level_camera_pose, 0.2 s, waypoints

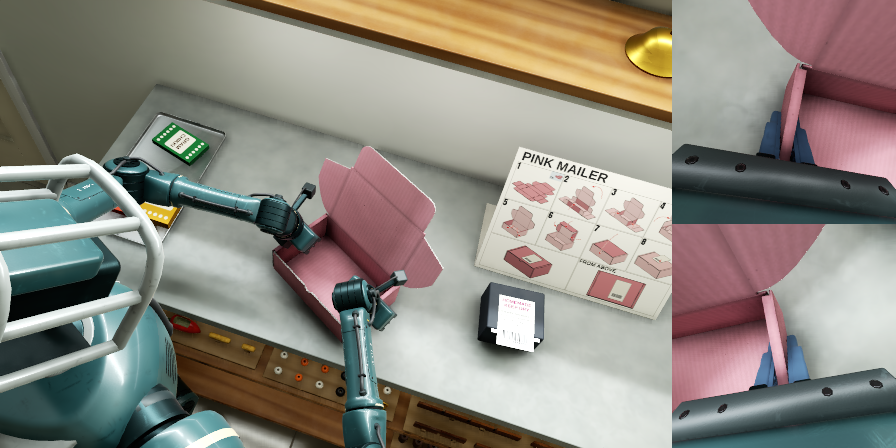R 177 1151 542, 36 87 33, 67 0 -75, 10. L 22 1152 713, 36 87 32, 66 0 -75, 10. Base. Camera 1186, 6 84 55, 100 -7 0
R544788385536587533567500425010 L506788428536587532566500425010 B500500500

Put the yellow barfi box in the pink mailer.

R544787385537586533567500426009 L506787429537586534566501425009
